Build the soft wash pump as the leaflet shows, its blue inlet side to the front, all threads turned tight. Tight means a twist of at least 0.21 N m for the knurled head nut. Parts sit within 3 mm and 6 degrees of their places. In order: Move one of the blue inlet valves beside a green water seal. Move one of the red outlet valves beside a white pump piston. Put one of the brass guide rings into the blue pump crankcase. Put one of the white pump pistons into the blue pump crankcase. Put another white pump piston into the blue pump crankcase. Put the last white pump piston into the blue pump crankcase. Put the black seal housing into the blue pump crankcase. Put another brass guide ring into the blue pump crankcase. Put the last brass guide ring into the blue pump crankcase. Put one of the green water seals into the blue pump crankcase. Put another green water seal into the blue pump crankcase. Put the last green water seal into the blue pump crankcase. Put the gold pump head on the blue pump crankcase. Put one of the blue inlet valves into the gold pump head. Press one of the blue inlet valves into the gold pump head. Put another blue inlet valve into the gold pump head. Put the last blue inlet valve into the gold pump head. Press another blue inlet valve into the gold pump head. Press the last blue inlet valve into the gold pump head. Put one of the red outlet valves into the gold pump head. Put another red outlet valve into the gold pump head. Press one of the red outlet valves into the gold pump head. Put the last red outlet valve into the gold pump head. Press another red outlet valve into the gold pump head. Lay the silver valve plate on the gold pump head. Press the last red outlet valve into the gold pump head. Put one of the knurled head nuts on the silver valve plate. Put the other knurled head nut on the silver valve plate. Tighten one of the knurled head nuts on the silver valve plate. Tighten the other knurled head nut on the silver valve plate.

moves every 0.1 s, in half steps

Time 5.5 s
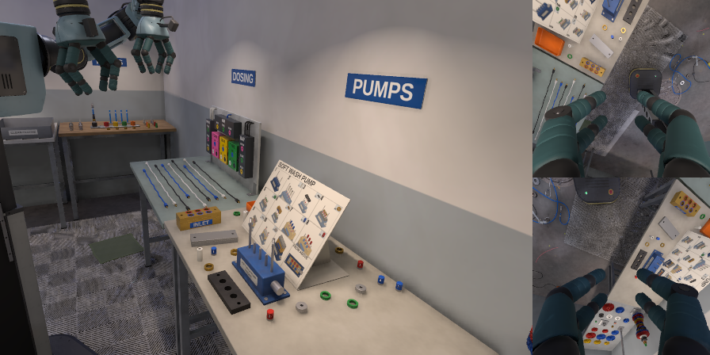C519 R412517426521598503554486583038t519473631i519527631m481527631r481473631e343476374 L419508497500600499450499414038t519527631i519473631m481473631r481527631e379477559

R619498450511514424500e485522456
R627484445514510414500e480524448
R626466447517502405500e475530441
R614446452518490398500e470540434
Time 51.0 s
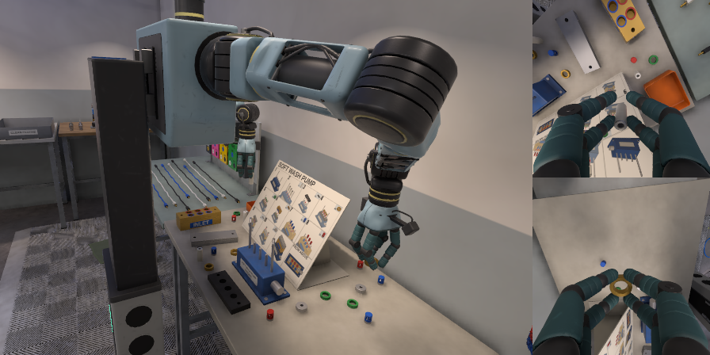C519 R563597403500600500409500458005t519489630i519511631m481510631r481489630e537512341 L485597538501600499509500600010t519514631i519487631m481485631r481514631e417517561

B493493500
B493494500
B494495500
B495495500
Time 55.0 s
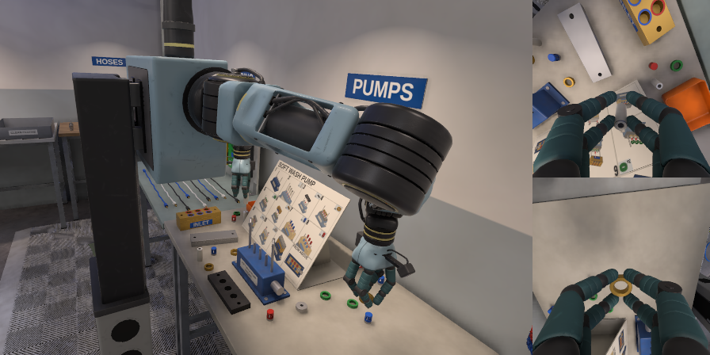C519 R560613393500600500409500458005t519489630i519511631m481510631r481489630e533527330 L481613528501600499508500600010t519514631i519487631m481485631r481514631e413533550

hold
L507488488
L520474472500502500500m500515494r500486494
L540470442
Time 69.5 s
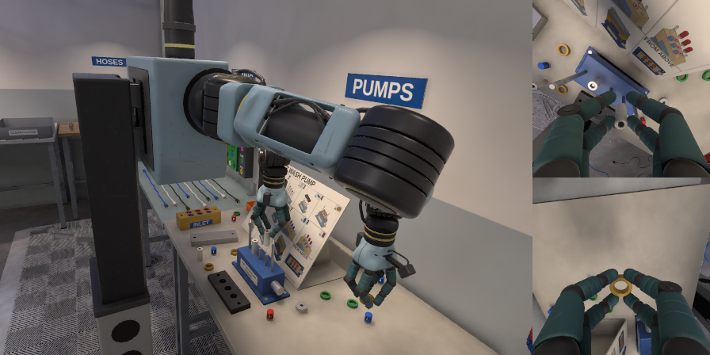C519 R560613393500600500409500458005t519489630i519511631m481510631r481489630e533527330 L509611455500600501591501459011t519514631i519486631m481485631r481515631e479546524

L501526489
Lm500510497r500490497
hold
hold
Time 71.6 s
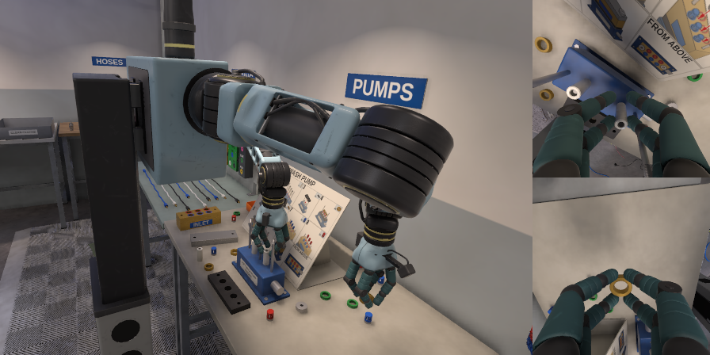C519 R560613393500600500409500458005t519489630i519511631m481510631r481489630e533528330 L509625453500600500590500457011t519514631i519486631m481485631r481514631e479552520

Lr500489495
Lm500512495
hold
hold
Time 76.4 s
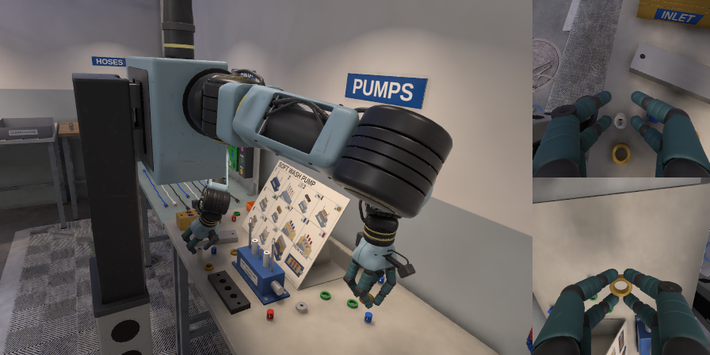C519 R560613393500600500409500458005t519489630i519511631m481510631r481489630e533528330 L452641480468586539577500564021t519519631i519481631m481480631r481520631e456568528

L498506499t500495500i500505500m500504500r500496500
Lm500504500r500496500
Lt500497499i500505499m500505499r500495499
Lt500490496i500515494m500515494r500485494
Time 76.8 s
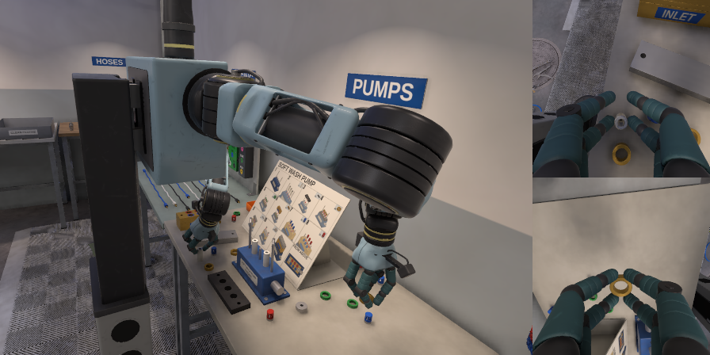C519 R560613393500600500409500458005t519489630i519511631m481510631r481489630e533528330 L452641480468586539577500564012t519514631i519486631m481484631r481516631e456568528

L497498501t500485493i500523489m500523489r500477489
L497492501t500488495i500518491m500521491r500479491
L498482499t500507503i500491504m500500501r500500501
L498474499i500490504
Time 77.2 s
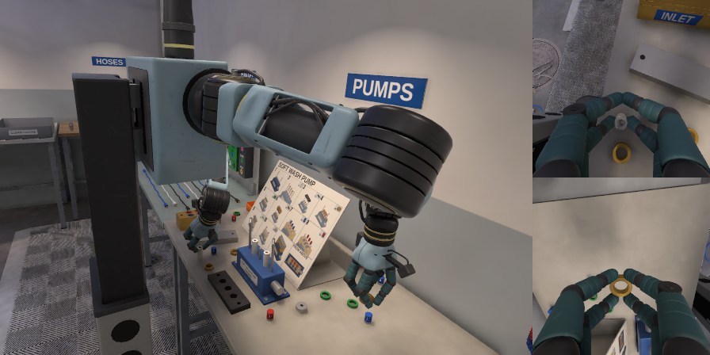C519 R560613393500600500409500458005t519489630i519511631m481510631r481489630e533528330 L452639480468587538577500564000t519508628i519495627m481486630r481515631e456568528

L500470500m500500501
L499470502r500498500e509476516
L499480502m500502500
Lm500503500r500497500
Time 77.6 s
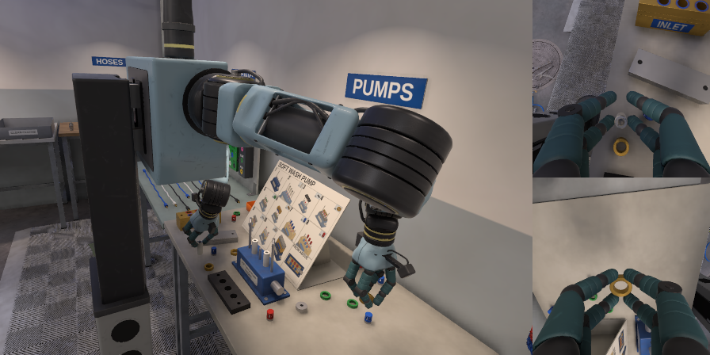C519 R560613393500600500409500458005t519489630i519511631m481510631r481489630e533528330 L452634480468587538577500564011t519514631i519486631m481484632r481516632e457566530

L498498499
L498502499r500497499
Lm500504499r500496499
hold
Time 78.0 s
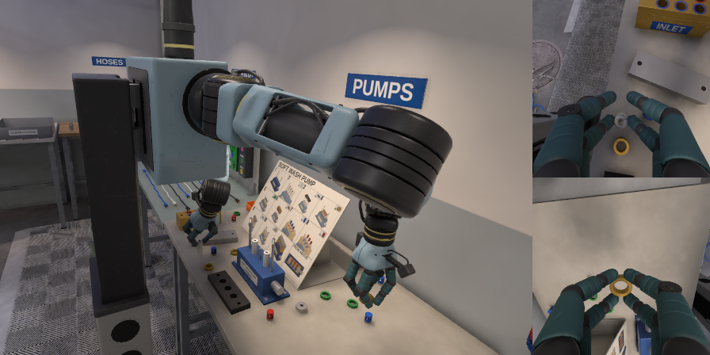C519 R560613393500600500409500458005t519489630i519511631m481510631r481489630e533528330 L452634480468586539577500564011t519514631i519486631m481484632r481515632e457566530

Lm500504498
Lr500496498
L498504499m500504498
Lm500505498
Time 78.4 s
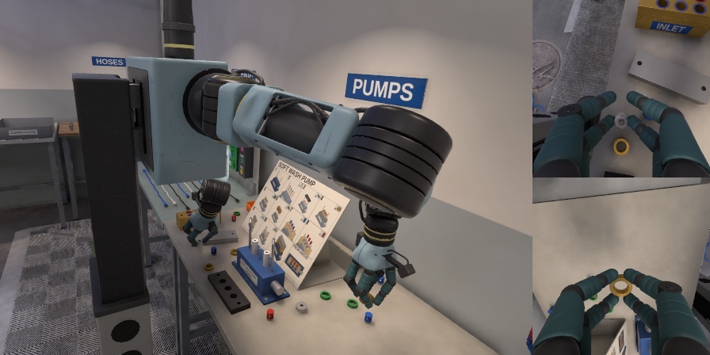C519 R560613393500600500409500458005t519489630i519511631m481510631r481489630e533528330 L452634480468586539577500564011t519514631i519486631m481485632r481515632e457566530

Lr500495498
Lm500505498
hold
Lm500505498
Lr500494498
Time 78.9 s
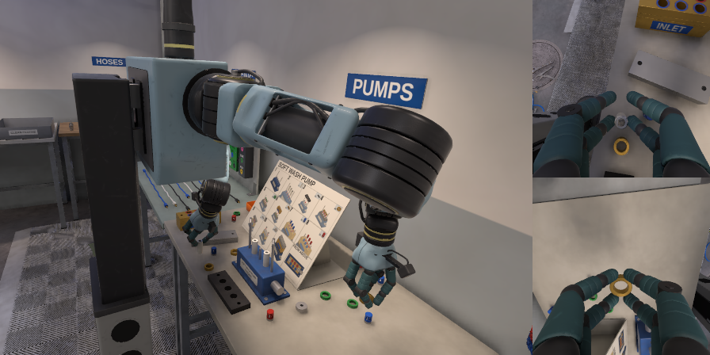C519 R560613393500600500409500458005t519489630i519511631m481510631r481489630e533528330 L452634480468586539577500564011t519514631i519486631m481485631r481515631e457566530

L502496496
L512480490m500506498e519482503
L532466474500502500500e553470490
L559458454500504500500e592454468
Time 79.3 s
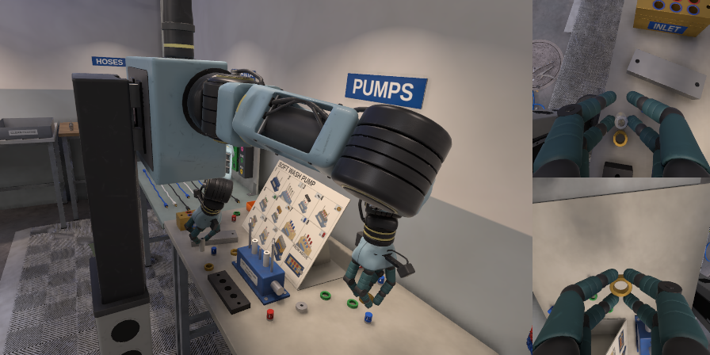C519 R560613393500600500409500458005t519489630i519511631m481510631r481489630e533528330 L455630477468587539577500564012t519514631i519486631m481485631r481515631e460565529

L582456440500506500500r500493498e617438447
L596458431e622426433
L601458429500504500500e611420428
L607458432500506500500r500493497e592422429
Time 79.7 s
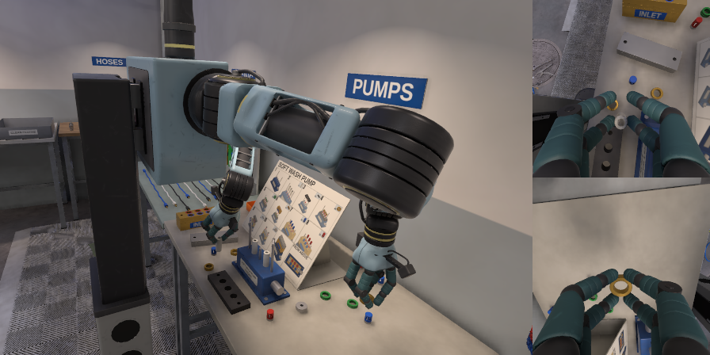C519 R560613393500600500409500458005t519489630i519511631m481510631r481489630e533528330 L471622466469586540579500561012t519514631i519486631m481485631r481515631e478556518

L608454442e575420436
L610452455498506499500m500507497e561418446
L611450471e546424461
L605454486498504499500e537424470
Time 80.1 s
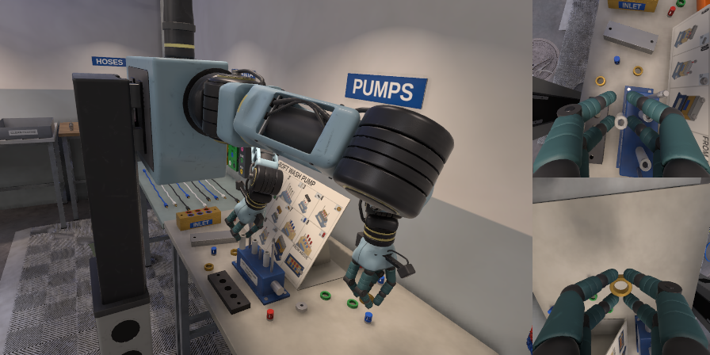C519 R560613393500600500409500458005t519489630i519511631m481510631r481489630e533528330 L489614459470586541581500559012t519514631i519486631m481485631r481515631e489545507

L588468497498504499500m500507498r500492498e526432480
L564492503e517454484
L538508505e510474490
Lm500508498r500492497
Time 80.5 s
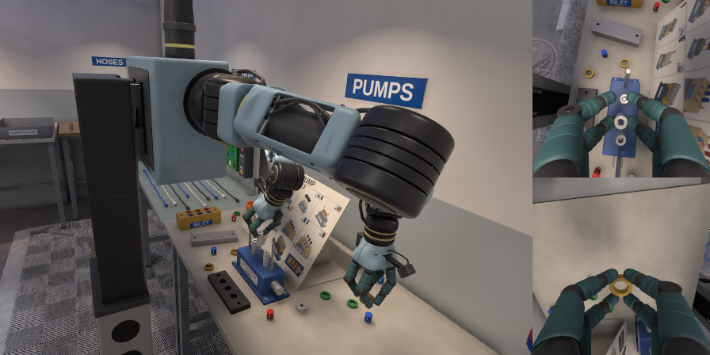C519 R560613393500600500409500458005t519489630i519511631m481510631r481489630e533528330 L500612459471586541582501558012t519514631i519486631m481485631r481514631e492539504

hold
hold
Lm500509497
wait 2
L498504499
hold
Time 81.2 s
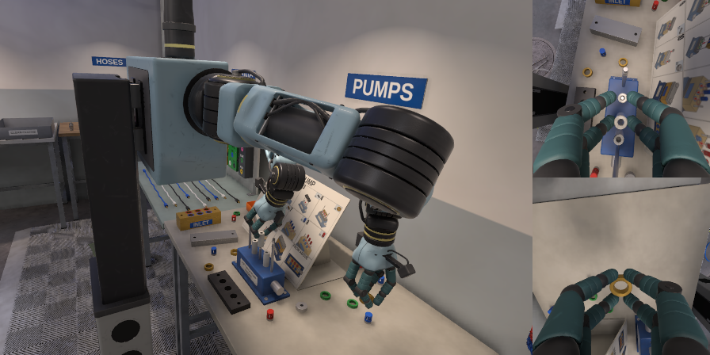C519 R560613393500600500409500458005t519489630i519511631m481510631r481489630e533528330 L500613460471587541582500558012t519514631i519486631m481485632r481514631e492539503

L499508497m500510496
L498510499
L498514499r500492497
L498516499
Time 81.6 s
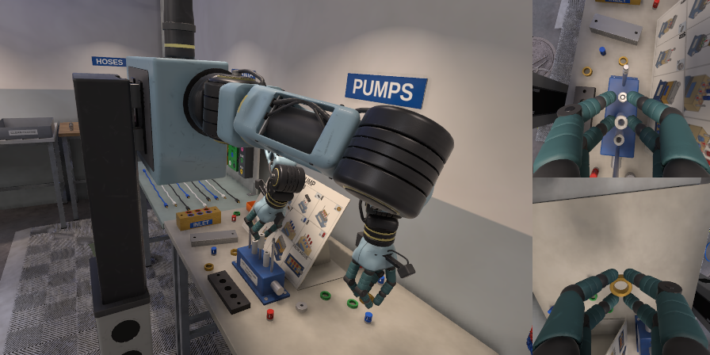C519 R560613393500600500409500458005t519489630i519511631m481510631r481489630e533528330 L500614459471587541582500558012t519514631i519486631m481486631r481515631e492540503

L497520501
L497526501
L497532501r500491496
L498536499
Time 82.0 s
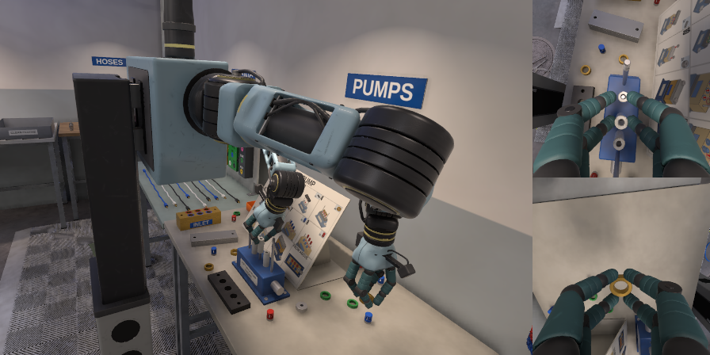C519 R560613393500600500409500458005t519489630i519511631m481510631r481489630e533528330 L500618459471587541582500558012t519514631i519486631m481486631r481515631e492542502

L498538499
L498536499
L498528499r500490497
L500520500
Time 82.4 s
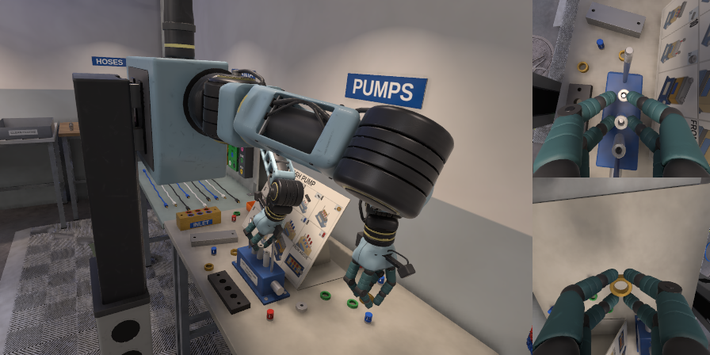C519 R560613393500600500409500458005t519489630i519511631m481510631r481489630e533528330 L500623459471587541582500558012t519514631i519486631m481486631r481515631e492544500

Lm500510497
hold
hold
Lt500506500i500494500m500504497r500496497
Lt500508500i500492500m500500497r500499497
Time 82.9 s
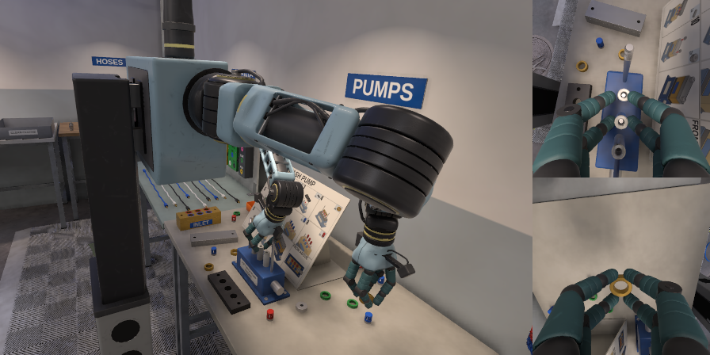C519 R560613393500600500409500458005t519489630i519511631m481510631r481489630e533528330 L500624459471587541582500558017t519517631i519484631m481485631r481515631e492545500

Lm500499497r500501497
Lm500498498r500502498
Lm500498499r500502499
Lm500497500r500503501
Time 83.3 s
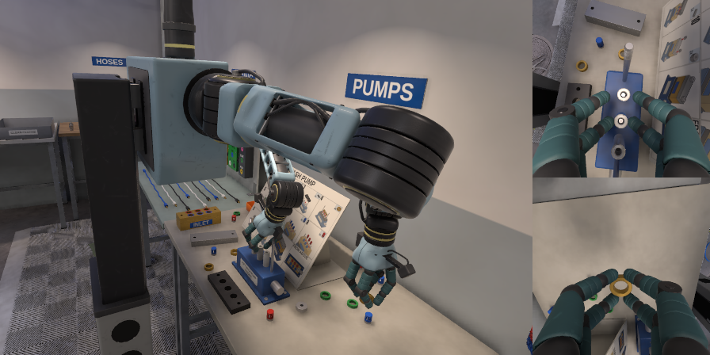C519 R560613393500600500409500458005t519489630i519511631m481510631r481489630e533528330 L500624459471587541582500558027t519522631i519478631m481483629r481517629e492545500

Lm500496502r500505502
L497500501m500496502
L497496501
L495480497498502499500m500498501r500502501
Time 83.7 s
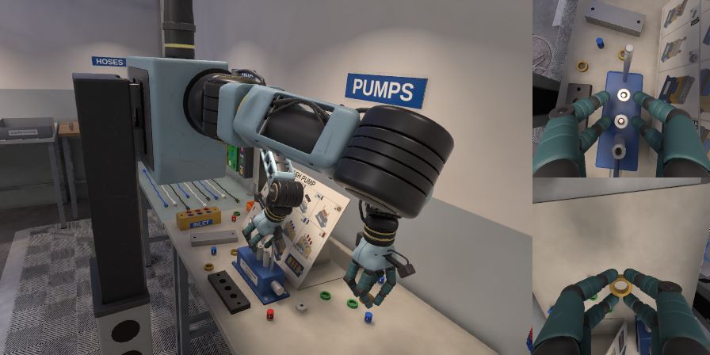C519 R560613393500600500409500458005t519489630i519511631m481510631r481489630e533528330 L500623459471587541582500558027t519522631i519478631m481479630r481521630e492545500

L489466492494502494500t500506500i500494500m500492501r500507501
L472460476485502490500t500518500i500482500m500481500r500519500
L455468458477502483500t500519500i500481500m500480500r500520500
L440494443470504480500i500485500r500515500
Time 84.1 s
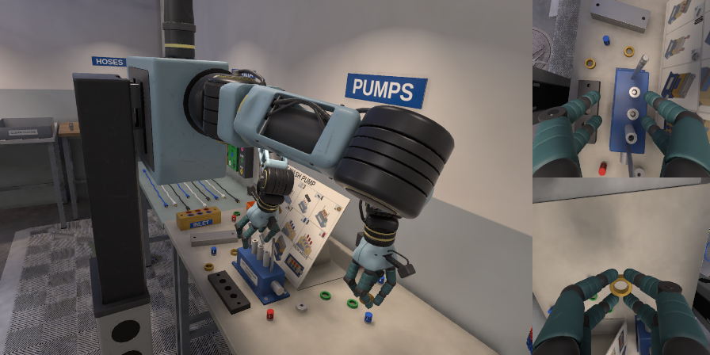C519 R560613393500600500409500458005t519489630i519511631m481510631r481489630e533528330 L496617454478592533583499556059t519539631i519463631m481463631r481537631e492542504

L432522436467504478500
L432550436464504478500
L438568442462504478500
L449580452463504480500
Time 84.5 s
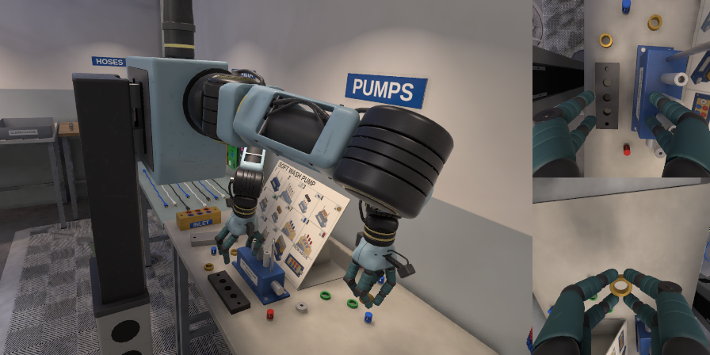C519 R560613393500600500409500458005t519489630i519511631m481510631r481489630e533528330 L486625444491598515584499554067t519542631i519459631m481458631r481542631e490545506

L456580463465502481500
L468570474474502486500
L479556484482502491500
L489536492
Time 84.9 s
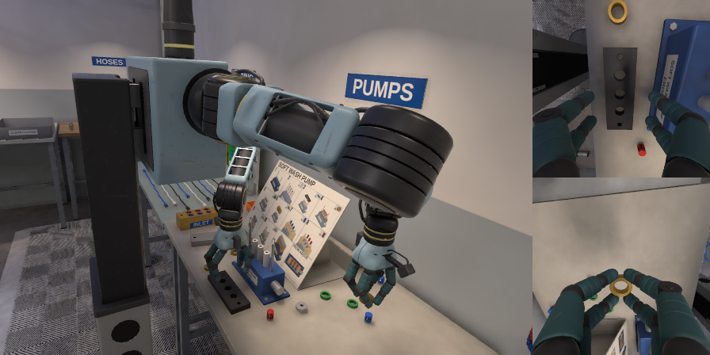C519 R560613393500600500409500458005t519489630i519511631m481510631r481489630e533528330 L481636440499600501585500553067t519542631i519458631m481458631r481542631e486552508

L495520497495500497500
hold
hold
hold
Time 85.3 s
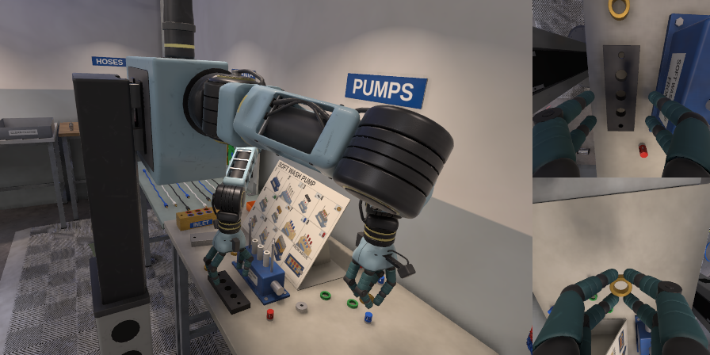C519 R560613393500600500409500458005t519489630i519511631m481510631r481489630e533528330 L481637439500600500585500553067t519542631i519458631m481458631r481542631e485554508

L498520499
L498534499
L498546499
L500550500
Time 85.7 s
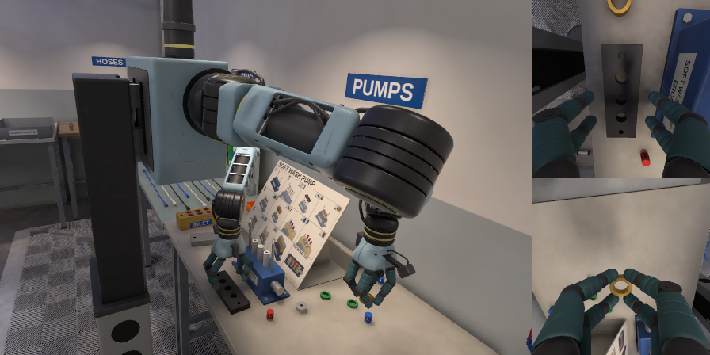C519 R560613393500600500409500458005t519489630i519511631m481510631r481489630e533528330 L481642439500600500585500553067t519542631i519458631m481458631r481542631e484556507

L500550500
L497550501e502502492
L497538501e505496496
L498526499t500494500i500506500m500506500r500494500e505492498
